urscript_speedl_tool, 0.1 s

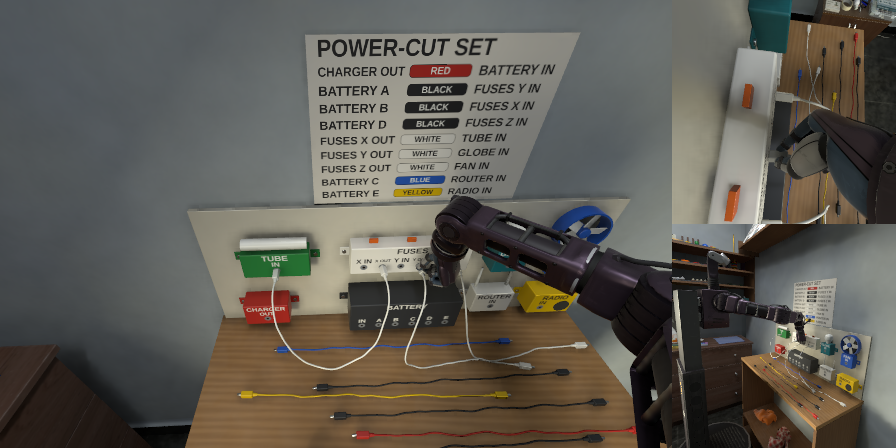R 192 488 474, -49 71 50, 70 67 -26, 0, tips 8 33 103, 13 50 107, 5 37 53, -8 37 47, -18 35 43. Base. Head -8 38. Camera 1518, 0 61 79, 100 0 0

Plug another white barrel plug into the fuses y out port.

speedl(in_tool([-0.014, 0.018, -0.010, 0.15, 0.02, -0.19]), a=5)
rq_move(255)
set_thumb([-0.003, -0.014, 0.006])
set_index([-0.009, 0.021, 0.018])
set_middle([0.000, 0.000, 0.000])
set_ring([0.000, 0.000, 0.000])
set_little([0.000, 0.000, 0.000])
set_base([0.000, 0.000, 0.00])
set_head([0.00, 0.00])
